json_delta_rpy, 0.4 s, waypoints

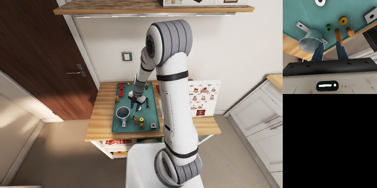R 410 181 997, -27 20 -94, -60 -80 0, 34. Base. Head -2 50. Camera 0 147 1638, 65 -2 -76, -4 -100 0

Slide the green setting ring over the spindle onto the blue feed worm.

{"arm": {"position": {"x": -8.7, "y": 8.8, "z": -105.5}, "rotation": {"roll": 0.1, "pitch": 0.0, "yaw": 3.3}}}
